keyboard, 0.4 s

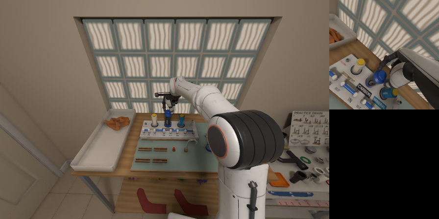R 27 501 682, -1 100 0, -15 0 99, 6, tips -2 47 176, 44 87 177, 9 63 99, -14 58 89, -31 57 79. Base. Camera 697, 0 58 81, 100 0 0

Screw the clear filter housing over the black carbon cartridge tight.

> x6 thumb 8 3 0 index -6 -4 0
